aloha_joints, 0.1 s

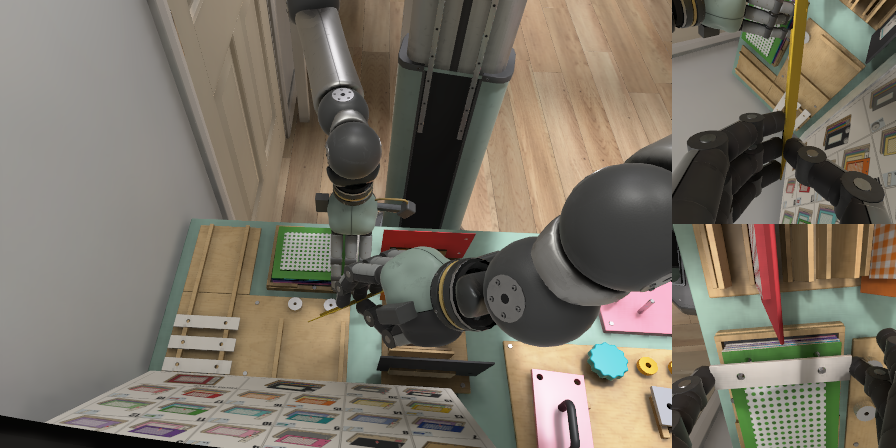R joints -15 7 -25 110 1 -93 13, 340 -107 59, 1 1 -100, 98 20 1, 104, tips 0 -64 146, 23 78 145, 0 58 147, -23 79 145. L joints 82 21 -95 75 -58 26 10, 548 -41 285, -22 -57 -79, 68 49 -54, 0, tips 0 7 144, 23 -6 146, 0 -6 147, -23 -6 147. Torso joints 913. Base. Camera 793 0 783, -55 -17 -82, -26 96 -2
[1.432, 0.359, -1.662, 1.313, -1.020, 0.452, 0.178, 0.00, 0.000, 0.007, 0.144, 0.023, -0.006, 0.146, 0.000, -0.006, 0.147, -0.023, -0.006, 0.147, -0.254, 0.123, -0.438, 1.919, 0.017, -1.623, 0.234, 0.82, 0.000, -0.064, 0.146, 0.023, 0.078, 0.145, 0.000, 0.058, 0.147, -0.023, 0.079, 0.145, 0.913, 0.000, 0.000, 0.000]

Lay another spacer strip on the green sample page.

[1.432, 0.359, -1.662, 1.313, -1.020, 0.452, 0.178, 0.00, 0.000, -0.006, 0.138, 0.023, 0.001, 0.143, 0.000, 0.003, 0.143, -0.023, 0.002, 0.143, -0.253, 0.123, -0.439, 1.898, 0.017, -1.602, 0.235, 0.71, 0.000, -0.045, 0.147, 0.023, 0.078, 0.145, 0.000, 0.029, 0.147, -0.023, 0.079, 0.145, 0.913, 0.000, 0.000, 0.000]
